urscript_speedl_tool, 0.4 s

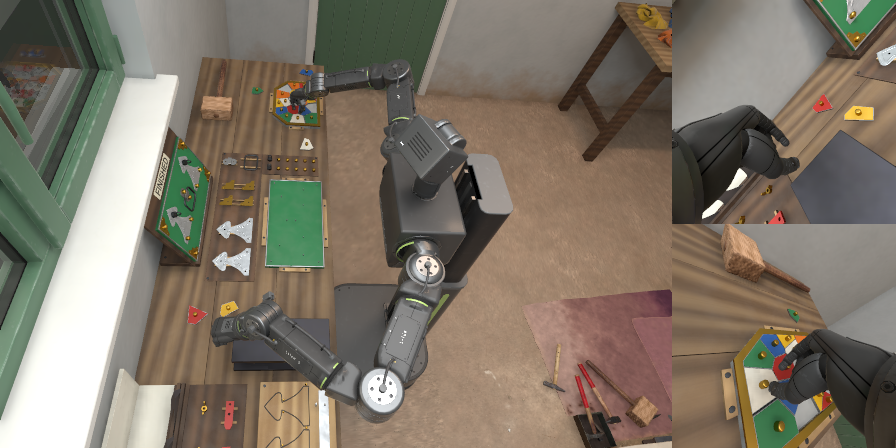R -18 1191 1382, 1 100 1, -71 0 70, 10, tips 13 23 104, 13 55 106, 5 37 61, -8 33 53, -18 33 47. L -147 1109 412, 0 100 0, 99 0 -14, 10, tips 13 -24 105, 13 -56 105, 5 -36 62, -8 -34 56, -18 -33 50. Base. Camera 1251, 9 81 57, 99 -11 0

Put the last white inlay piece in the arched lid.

speedl(in_tool([0.042, -0.133, 0.000, -0.01, 0.00, -1.53]), a=5) # right
rq_move(222) # right
set_thumb([0.000, 0.000, 0.000]) # right
set_index([0.000, 0.000, 0.000]) # right
set_middle([0.002, -0.001, 0.002]) # right
set_ring([0.000, 0.001, 0.002]) # right
set_little([-0.001, 0.000, 0.002]) # right
speedl(in_tool([-0.001, -0.001, 0.001, 0.00, 0.00, 0.00]), a=5) # left
rq_move(223) # left
set_thumb([0.000, 0.000, 0.000]) # left
set_index([0.000, 0.000, 0.000]) # left
set_middle([0.000, 0.000, 0.000]) # left
set_ring([0.000, 0.000, 0.000]) # left
set_little([0.000, 0.000, 0.000]) # left
set_base([0.000, 0.000, 0.000])
